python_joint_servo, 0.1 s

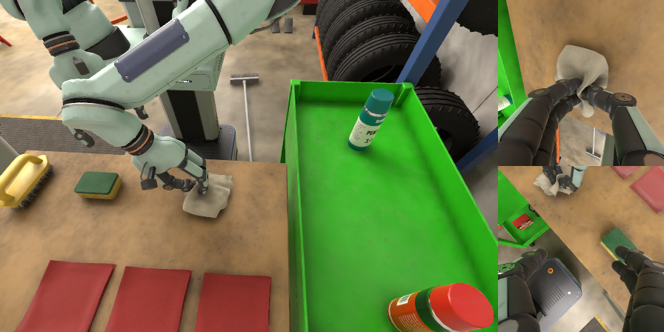R joints -55 30 -25 135 22 3 53, 450 47 927, 32 31 -90, 71 -71 1, 120, tips 0 -73 177, 15 70 178, -15 70 178. L joints 30 60 54 104 134 -112 19, 563 268 843, -7 41 -91, 16 -90 -41, 0, tips 0 11 178, 15 -7 179, -15 -7 179. Torso joints 491. Camera 872 433 1345, -60 -6 -80, -8 100 -2
right.servo_j([-0.967, 0.529, -0.437, 2.356, 0.389, 0.053, 0.926])
right.gripper.move(0.120)
right.move_thumb(0.000, -0.073, 0.177)
right.move_index(0.015, 0.070, 0.178)
right.move_middle(-0.015, 0.070, 0.178)
left.servo_j([0.516, 1.048, 0.934, 1.814, 2.337, -1.956, 0.331])
left.gripper.move(0.000)
left.move_thumb(0.000, 0.011, 0.178)
left.move_index(0.015, -0.007, 0.179)
left.move_middle(-0.015, -0.007, 0.179)
torso.move(0.491)

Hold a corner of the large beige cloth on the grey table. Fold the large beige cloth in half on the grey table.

right.servo_j([-0.968, 0.530, -0.437, 2.356, 0.390, 0.053, 0.927])
right.move_thumb(0.000, -0.072, 0.176)
right.move_middle(-0.015, 0.071, 0.178)
left.servo_j([0.613, 1.000, 1.026, 1.845, 2.343, -1.904, 0.247])
left.move_thumb(0.000, -0.002, 0.172)
left.move_index(0.015, 0.002, 0.174)
left.move_middle(-0.015, 0.004, 0.175)
